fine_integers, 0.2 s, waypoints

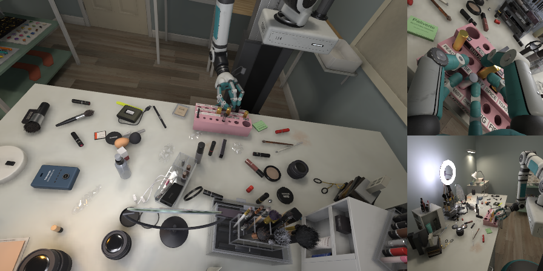R 392 -212 80, 84 35 -43, 21 -92 -33, 42, tips 0 -29 146, 27 -9 146, 17 23 146, -17 25 146, -28 -10 146. Base. Camera 1022 -392 661, -60 8 -80, -5 99 14
39204,-21230,8014,-23619,-225,-13878,4225,0,-2907,14600,2670,-866,14565,1661,2327,14578,-1672,2457,14636,-2845,-980,14605,0,0,0

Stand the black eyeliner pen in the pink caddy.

39215,-21221,8010,-23619,-225,-13877,4480,0,-2998,14629,2826,-872,14603,1718,2431,14631,-1807,2448,14646,-2897,-973,14625,3,5,0
